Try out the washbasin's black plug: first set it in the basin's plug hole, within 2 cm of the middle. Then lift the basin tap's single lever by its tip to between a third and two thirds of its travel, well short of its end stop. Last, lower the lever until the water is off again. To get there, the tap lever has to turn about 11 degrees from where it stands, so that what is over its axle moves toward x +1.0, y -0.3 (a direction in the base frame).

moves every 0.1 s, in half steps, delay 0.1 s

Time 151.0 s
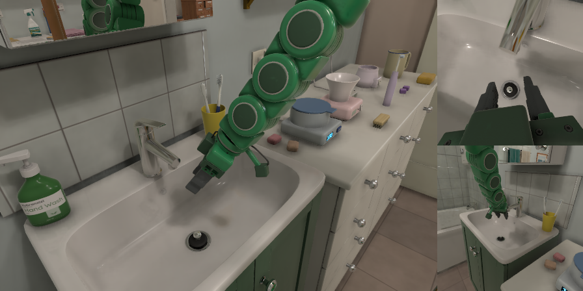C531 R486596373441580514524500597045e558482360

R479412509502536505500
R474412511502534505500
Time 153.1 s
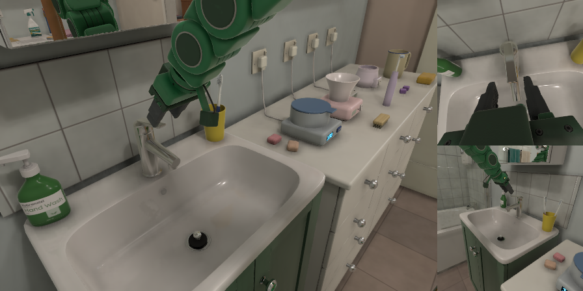C531 R472561380451574546568500573045e547471313

R483532521
R485522515
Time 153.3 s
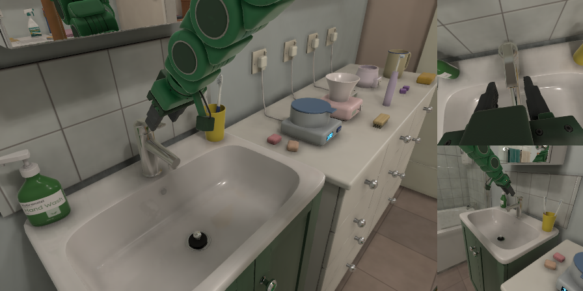C531 R470564383452575546568500573045e544474316

R486514512
R489512511
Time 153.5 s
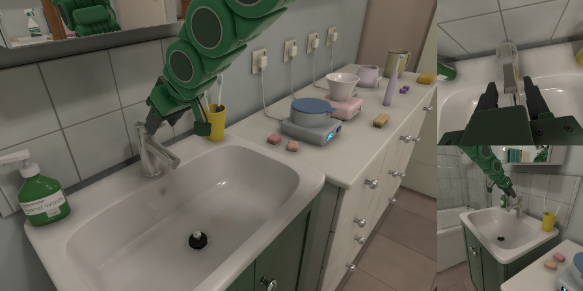C531 R468567385452575546568500573045e541476318

hold
R497502501
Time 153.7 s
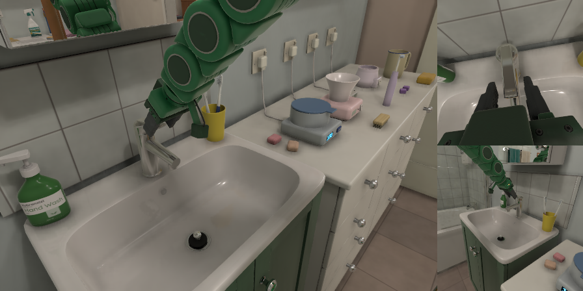C531 R467569386452575546568500573045e540477320

R500500500500500500460
R500500500500500500460
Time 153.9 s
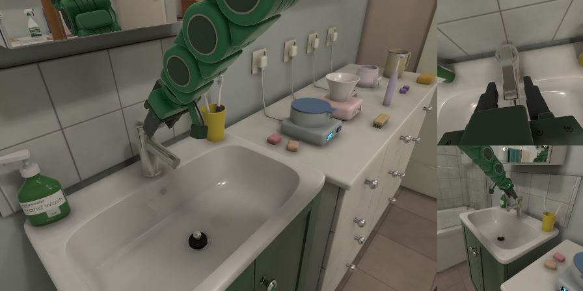C531 R467569386451575546568500573045e540477320

R500500500500500500460
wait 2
R500498500500500500460
